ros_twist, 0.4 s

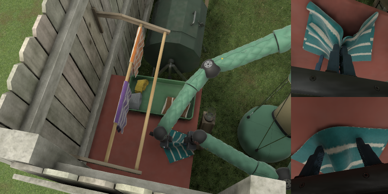R 978 -130 26, -20 14 -97, -53 -85 -2, 65. L 887 -70 71, 28 -20 -94, 53 85 -2, 4. Base. Camera 1178 288 1820, -10 -40 -91, -91 41 -8

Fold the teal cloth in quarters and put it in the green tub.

right_twist: {linear: {x: 0.000, y: 0.000, z: 0.000}, angular: {x: 0.00, y: 0.00, z: 0.00}}
right_gripper: {position: 0.065}
left_twist: {linear: {x: 0.001, y: 0.000, z: 0.003}, angular: {x: 0.00, y: 0.00, z: 0.00}}
left_gripper: {position: 0.001}
cmd_vel: {linear: {x: 0.000, y: 0.000}, angular: {z: 0.000}}
